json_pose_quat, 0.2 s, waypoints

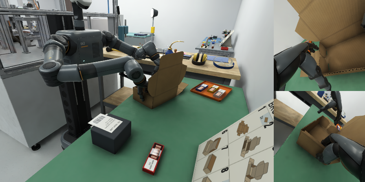R 605 -109 861, 1 0 -100, 25 97 0, 3, tips 17 40 122, 25 60 125, 6 59 124, -14 60 119. L 619 127 905, 4 0 -100, -100 0 -4, 96, tips 17 22 118, 30 -116 117, 6 -118 118, -19 -116 116. Base. Camera 911 -782 1275, -42 79 -44, 88 48 3
{"right": {"position": [0.605, -0.109, 0.861], "rotation": [0.003, 0.128, 0.992, 0.002], "gripper": 0.003, "thumb": [0.017, 0.040, 0.122], "index": [0.025, 0.060, 0.125], "middle": [0.006, 0.059, 0.124], "ring": [-0.014, 0.060, 0.119]}, "left": {"position": [0.619, 0.127, 0.905], "rotation": [0.015, -0.707, 0.707, -0.016], "gripper": 0.096, "thumb": [0.017, 0.022, 0.118], "index": [0.030, -0.116, 0.117], "middle": [0.006, -0.118, 0.118], "ring": [-0.019, -0.116, 0.116]}, "base": [0.000, 0.000, 0.000]}

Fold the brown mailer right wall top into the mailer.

{"right": {"rotation": [0.003, 0.127, 0.992, 0.001], "gripper": 0.000, "thumb": [0.020, 0.067, 0.109], "index": [0.023, 0.040, 0.116], "middle": [0.006, 0.050, 0.120], "ring": [-0.014, 0.059, 0.119]}, "left": {"position": [0.617, 0.128, 0.925], "thumb": [0.017, 0.027, 0.116], "index": [0.031, -0.119, 0.115], "middle": [0.006, -0.120, 0.117], "ring": [-0.020, -0.120, 0.113]}}
